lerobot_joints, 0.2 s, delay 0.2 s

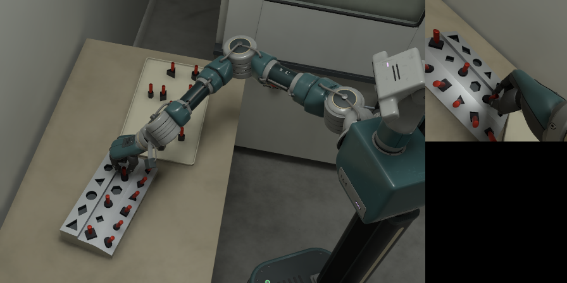R joints 74 63 -85 95 47 -63 68, 611 -338 875, 2 0 -100, 91 -41 2, 1, tips 15 34 125, 16 56 126, 7 44 64, -10 42 58, -21 41 52. Torso joints 664. Base. Camera 803 566 2213, -28 -55 -79, -94 34 10
{"j1.pos": 74.4, "j2.pos": 63.0, "j3.pos": -85.3, "j4.pos": 95.5, "j5.pos": 46.5, "j6.pos": -63.1, "j7.pos": 68.3, "grip.pos": 1, "thumb_x.pos": 15.4, "thumb_y.pos": 33.7, "thumb_z.pos": 124.6, "index_x.pos": 16.0, "index_y.pos": 55.7, "index_z.pos": 126.1, "middle_x.pos": 6.8, "middle_y.pos": 44.5, "middle_z.pos": 64.1, "ring_x.pos": -10.4, "ring_y.pos": 41.8, "ring_z.pos": 57.6, "little_x.pos": -21.5, "little_y.pos": 41.4, "little_z.pos": 52.3, "t1.pos": 664.3, "forward.pos": 0.0, "left.pos": 0.0, "turn_left.pos": 0.0}

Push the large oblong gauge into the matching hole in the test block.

{"j1.pos": 74.3, "j2.pos": 62.9, "j3.pos": -85.3, "j4.pos": 95.2, "j5.pos": 46.5, "j6.pos": -62.9, "j7.pos": 68.2, "grip.pos": 2, "thumb_x.pos": 15.4, "thumb_y.pos": 32.4, "thumb_z.pos": 124.6, "index_x.pos": 16.0, "index_y.pos": 56.7, "index_z.pos": 126.1, "middle_x.pos": 6.8, "middle_y.pos": 44.5, "middle_z.pos": 64.0, "ring_x.pos": -10.7, "ring_y.pos": 42.1, "ring_z.pos": 57.2, "little_x.pos": -21.0, "little_y.pos": 41.4, "little_z.pos": 52.2, "t1.pos": 664.1, "forward.pos": -0.1, "left.pos": -0.1, "turn_left.pos": 0.0}
